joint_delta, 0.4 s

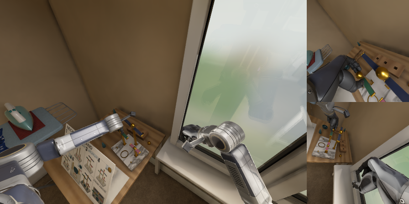R joints 42 34 -57 124 31 -100 13, 423 -120 1053, 0 0 -100, 91 42 0, 11, tips 15 29 124, 15 65 125, 6 43 74, -10 40 66, -22 39 60. L joints 49 66 -98 90 29 -73 92, 563 246 935, 7 -10 -99, -79 -61 1, 27, tips 16 -26 124, 24 -68 125, 6 -68 125, -10 -41 59, -22 -40 54. Torso joints 671. Base. Head 4 39. Camera 118 8 1544, 77 6 -63, 7 -100 0

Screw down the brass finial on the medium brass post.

R499502502501502498501500t500500500i500499500m500500499l501500499 L300473621326509203847501t499501500i500500500m500500500r500500503l500500504 T499
